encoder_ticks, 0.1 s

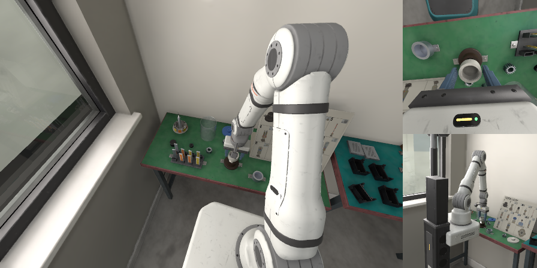R joints -21 35 129 -2 16 -159, 433 144 833, 1 -1 -100, -5 100 -1, 60. Torso joints 524. Base. Camera -6 172 1547, 58 18 -80, 30 -95 0
1803,2443,3517,2025,2229,237,60,524,0,0,2048

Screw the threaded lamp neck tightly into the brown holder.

1804,2443,3517,2027,2228,172,60,524,0,0,2048
